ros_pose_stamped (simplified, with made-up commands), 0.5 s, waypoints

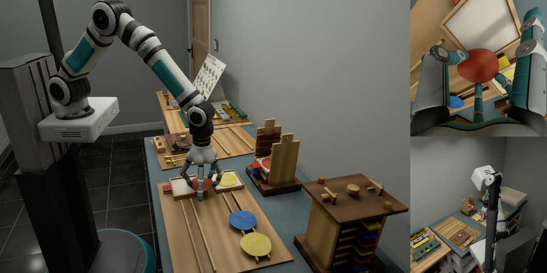R 573 -213 65, 0 -1 -100, 96 29 0, 69, tips 0 -42 146, 102 -33 139, 25 35 146, -25 34 147, -95 -31 142. Base. Camera 619 -1053 647, -4 90 -44, 100 4 -1
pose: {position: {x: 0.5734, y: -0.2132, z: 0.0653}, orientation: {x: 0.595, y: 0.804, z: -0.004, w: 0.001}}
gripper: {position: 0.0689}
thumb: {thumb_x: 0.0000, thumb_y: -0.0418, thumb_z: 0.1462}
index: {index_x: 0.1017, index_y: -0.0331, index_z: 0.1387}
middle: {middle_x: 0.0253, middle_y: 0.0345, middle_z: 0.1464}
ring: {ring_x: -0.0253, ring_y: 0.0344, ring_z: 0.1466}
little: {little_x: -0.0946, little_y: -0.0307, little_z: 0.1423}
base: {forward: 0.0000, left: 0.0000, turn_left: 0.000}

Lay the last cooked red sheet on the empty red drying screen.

pose: {position: {x: 0.5131, y: -0.1829, z: 0.0401}, orientation: {x: 0.595, y: 0.804, z: -0.009, w: -0.007}}
gripper: {position: 0.0540}
thumb: {thumb_x: 0.0000, thumb_y: -0.0368, thumb_z: 0.1452}
index: {index_x: 0.1028, index_y: -0.0330, index_z: 0.1381}
middle: {middle_x: 0.0223, middle_y: 0.0308, middle_z: 0.1454}
ring: {ring_x: -0.0225, ring_y: 0.0308, ring_z: 0.1457}
little: {little_x: -0.0942, little_y: -0.0306, little_z: 0.1425}
base: {forward: 0.0000, left: -0.0001, turn_left: 0.000}
